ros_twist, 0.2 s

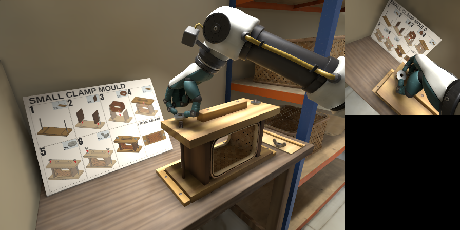R 612 -231 210, 2 18 -98, 97 -26 -3, 14, tips 17 26 107, 17 66 108, 7 44 68, -10 41 60, -21 40 55. Base. Camera 415 145 379, 47 -81 -36, -87 -48 -6

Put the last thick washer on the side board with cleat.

twist: {linear: {x: -0.003, y: -0.002, z: -0.038}, angular: {x: 0.02, y: -0.04, z: 0.00}}
gripper: {position: 0.011}
thumb: {thumb_x: 0.000, thumb_y: 0.000, thumb_z: 0.000}
index: {index_x: 0.000, index_y: 0.000, index_z: 0.000}
middle: {middle_x: 0.000, middle_y: 0.000, middle_z: 0.000}
ring: {ring_x: 0.000, ring_y: 0.000, ring_z: 0.000}
little: {little_x: 0.000, little_y: 0.000, little_z: 0.000}
cmd_vel: {linear: {x: 0.000, y: 0.000}, angular: {z: 0.00}}
